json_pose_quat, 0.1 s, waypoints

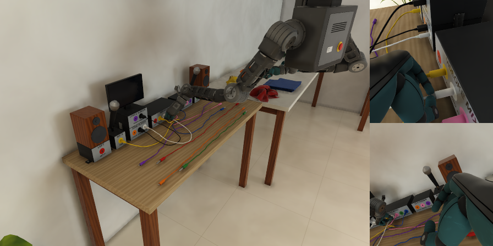R 344 -98 248, 8 89 -44, 99 -2 15, 9, tips 18 30 106, 18 64 108, 7 43 75, -10 40 66. L 596 469 32, 45 6 -89, 33 -94 10, 0, tips 16 -35 107, 19 -51 108, 7 -45 63, -10 -43 56. Base. Camera -559 1273 726, 69 -56 -46, -64 -77 -1
{"right": {"position": [0.344, -0.098, 0.248], "rotation": [0.322, -0.577, -0.623, -0.419], "gripper": 0.009, "thumb": [0.018, 0.030, 0.106], "index": [0.018, 0.064, 0.108], "middle": [0.007, 0.043, 0.075], "ring": [-0.010, 0.040, 0.066]}, "left": {"position": [0.596, 0.469, 0.032], "rotation": [0.011, 0.956, 0.173, 0.235], "gripper": 0.000, "thumb": [0.016, -0.035, 0.107], "index": [0.019, -0.051, 0.108], "middle": [0.007, -0.045, 0.063], "ring": [-0.010, -0.043, 0.056]}, "base": [0.000, 0.000, 0.000]}

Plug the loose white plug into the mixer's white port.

{"right": {"position": [0.345, -0.098, 0.248], "rotation": [0.321, -0.576, -0.623, -0.420], "gripper": 0.010, "index": [0.017, 0.064, 0.108], "ring": [-0.010, 0.041, 0.065]}, "left": {"position": [0.598, 0.468, 0.033], "rotation": [0.012, 0.956, 0.173, 0.235], "gripper": 0.001, "thumb": [0.018, -0.042, 0.103], "index": [0.021, -0.044, 0.103], "middle": [0.007, -0.045, 0.065], "ring": [-0.010, -0.042, 0.058]}}
